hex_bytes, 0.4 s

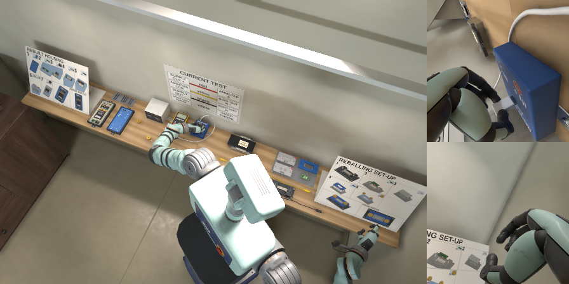R 620 1242 285, 37 65 67, 68 -68 29, 10, tips 15 23 90, 15 56 92, 5 37 62. L -53 1547 946, 35 47 81, -92 1 39, 5, tips 15 -26 91, 15 -50 92, 6 -38 53. Base. Camera 1592, 1 88 47, 100 -1 0

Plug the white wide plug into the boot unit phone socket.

8008008007FC805803DE780080080080080080080080080081F7E880A800800800FFF800800800800800800800800800800800800
